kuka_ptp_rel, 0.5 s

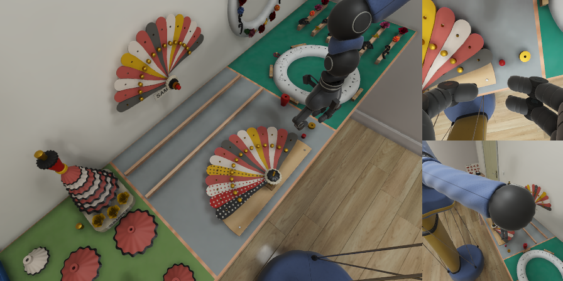R joints 85 62 -123 124 -59 -22 -106, 491 -374 902, 0 0 -100, -30 -95 0, 37, tips 0 -31 159, 15 29 160, -15 29 161. Torso joints 915. Base. Camera 377 166 1590, 40 -32 -86, -72 -69 -8

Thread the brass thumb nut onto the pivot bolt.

PTP_REL {A1 -2.68, A2 5.30, A3 -1.04, A4 -7.19, A5 5.86, A6 1.98, A7 7.95}
SET_base({forward 0.0, left 0.0, turn_left 0.05})
